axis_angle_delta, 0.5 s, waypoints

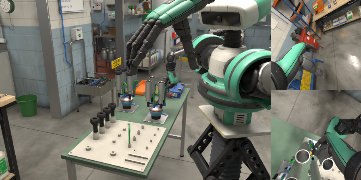R 97 -639 244, 42 -47 -78, -65 44 -62, 0, tips 15 35 125, 16 55 126, 7 44 69, -10 41 60, -21 40 55. L 382 458 669, 0 1 -100, -100 0 0, 96, tips 15 12 123, 21 -106 124, 4 -106 125, -13 -107 122, -28 -104 102. Base. Camera 486 902 780, -11 -94 -34, -99 11 -1

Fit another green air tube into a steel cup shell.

right position: 0.0 0.0 -0.3; thumb: 0.1 0.7 -0.2; index: 0.1 -0.6 -0.2; middle: 0.0 0.0 0.0; ring: 0.0 0.0 0.0; little: 0.0 0.0 0.0
left position: 0.0 0.0 0.0
base: 0.0 0.0 0.0
